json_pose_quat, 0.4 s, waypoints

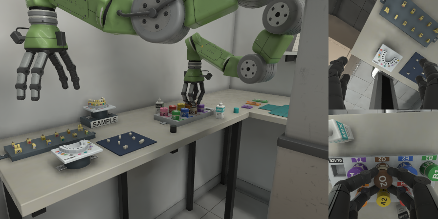R 428 -253 77, 0 0 -100, 0 100 0, 14, tips 18 -15 145, 18 15 145, -18 14 145, -18 -15 145. L 402 352 207, -1 0 -100, 52 -85 0, 126, tips 18 74 147, 18 -74 147, -18 -74 147, -18 74 147. Base. Camera -185 546 304, 68 -68 -26, -71 -71 1
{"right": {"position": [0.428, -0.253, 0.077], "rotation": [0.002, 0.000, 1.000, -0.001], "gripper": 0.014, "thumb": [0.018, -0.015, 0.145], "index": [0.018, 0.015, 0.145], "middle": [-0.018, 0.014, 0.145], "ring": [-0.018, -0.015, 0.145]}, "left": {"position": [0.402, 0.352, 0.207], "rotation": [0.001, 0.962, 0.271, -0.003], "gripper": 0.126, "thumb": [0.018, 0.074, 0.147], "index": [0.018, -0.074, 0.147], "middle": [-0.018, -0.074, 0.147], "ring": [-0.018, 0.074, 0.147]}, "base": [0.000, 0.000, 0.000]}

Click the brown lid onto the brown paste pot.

{"right": {"position": [0.428, -0.254, 0.076], "rotation": [0.003, 0.000, 1.000, 0.001], "gripper": 0.000, "thumb": [0.018, -0.010, 0.143], "index": [0.018, 0.006, 0.142], "middle": [-0.018, 0.006, 0.142], "ring": [-0.018, -0.006, 0.142]}, "left": {"position": [0.402, 0.352, 0.208]}}
